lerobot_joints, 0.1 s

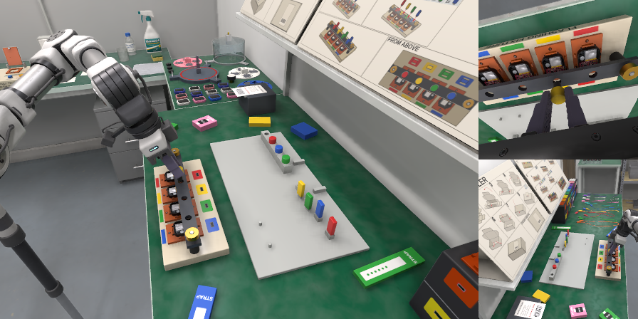R joints -68 103 74 140 89 85 105, 612 -24 98, 35 1 -94, -2 100 0, 20. Torso joints 573. Base. Camera 601 -566 506, 23 77 -59, 95 -30 -2
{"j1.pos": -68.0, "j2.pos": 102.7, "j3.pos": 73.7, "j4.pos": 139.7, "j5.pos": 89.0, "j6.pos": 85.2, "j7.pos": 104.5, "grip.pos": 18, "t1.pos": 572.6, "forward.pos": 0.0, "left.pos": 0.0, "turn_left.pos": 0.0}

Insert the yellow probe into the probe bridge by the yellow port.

{"j1.pos": -67.9, "j2.pos": 102.5, "j3.pos": 74.8, "j4.pos": 140.1, "j5.pos": 90.3, "j6.pos": 84.7, "j7.pos": 104.1, "grip.pos": 14, "t1.pos": 572.6, "forward.pos": 0.0, "left.pos": 0.0, "turn_left.pos": 0.0}
